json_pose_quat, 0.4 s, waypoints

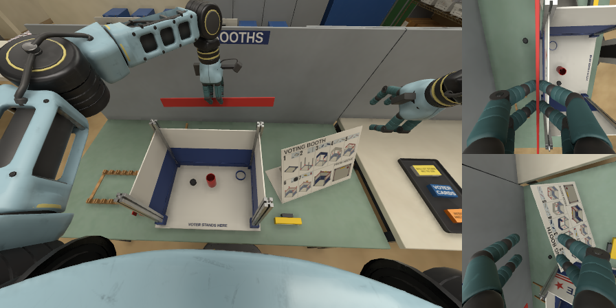R 485 -396 480, 52 -7 -85, -85 0 -53, 56, tips 19 -37 131, 19 36 131, -19 36 131, -19 -36 131. L 578 90 433, 0 -5 -100, -100 0 0, 0, tips 19 5 130, 19 -8 130, -19 -8 130, -19 5 130. Base. Camera 121 5 778, 56 4 -83, 7 -100 0
{"right": {"position": [0.485, -0.396, 0.480], "rotation": [0.168, -0.673, 0.687, -0.218], "gripper": 0.056, "thumb": [0.019, -0.037, 0.131], "index": [0.019, 0.036, 0.131], "middle": [-0.019, 0.036, 0.131], "ring": [-0.019, -0.036, 0.131]}, "left": {"position": [0.578, 0.090, 0.433], "rotation": [0.018, 0.707, -0.707, 0.018], "gripper": 0.000, "thumb": [0.019, 0.005, 0.130], "index": [0.019, -0.008, 0.130], "middle": [-0.019, -0.008, 0.130], "ring": [-0.019, 0.005, 0.130]}, "base": [0.000, 0.000, 0.000]}

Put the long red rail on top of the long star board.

{"right": {"position": [0.486, -0.396, 0.479], "gripper": 0.057, "index": [0.019, 0.037, 0.131], "middle": [-0.019, 0.037, 0.131], "ring": [-0.019, -0.037, 0.131]}, "left": {"position": [0.579, 0.090, 0.432], "rotation": [0.018, 0.707, -0.707, 0.017], "thumb": [0.019, -0.019, 0.114], "index": [0.019, 0.028, 0.102], "middle": [-0.019, 0.028, 0.102], "ring": [-0.019, -0.030, 0.102]}, "base": [-0.029, 0.008, 0.053]}
